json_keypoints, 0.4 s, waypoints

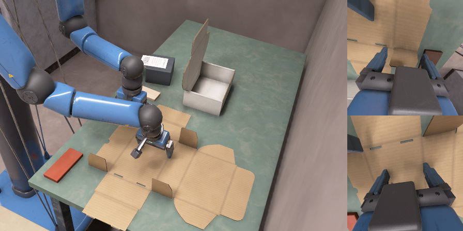R 509 20 19, 0 34 -94, 100 -1 0, 94. L 373 102 41, 0 0 -100, -100 2 0, 92. Base. Camera 777 -708 888, -21 71 -67, 92 37 9
{"right": {"points": [508.9, -20.4, 131.4, 452.4, 21.0, 18.5, 566.4, 19.8, 18.6]}, "left": {"points": [372.8, 101.6, 160.8, 316.9, 103.0, 40.8, 428.9, 101.1, 40.8]}, "base": [0.0, 0.0, 0.000]}

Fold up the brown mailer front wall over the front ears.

{"right": {"points": [506.0, -21.1, 115.4, 450.6, 21.1, 2.3, 564.5, 18.2, 2.8]}, "left": {"points": [395.2, 99.9, 175.8, 339.1, 101.6, 55.8, 451.1, 98.7, 55.7]}, "base": [0.3, 0.0, 0.000]}
